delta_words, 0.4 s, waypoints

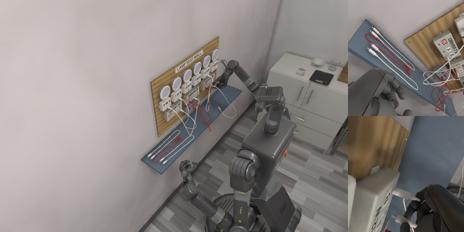R 246 1079 1487, -84 33 -43, 23 93 28, 0, tips 18 36 106, 19 56 108, 6 45 63, -10 44 56, -22 42 50. L 49 1139 836, 58 6 81, 78 -32 -53, 9, tips 18 -30 106, 17 -65 108, 6 -43 74, -10 -40 66, -21 -39 60. Base. Camera 2149, -3 68 73, 100 5 0

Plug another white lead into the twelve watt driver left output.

R left 12 away 11 cw 3 tipleft 1t501510495i502490494m500500500r500500500l501499501 L right 0 open 1t500501500i500500499m500500500r500500500l500500500 B500500500
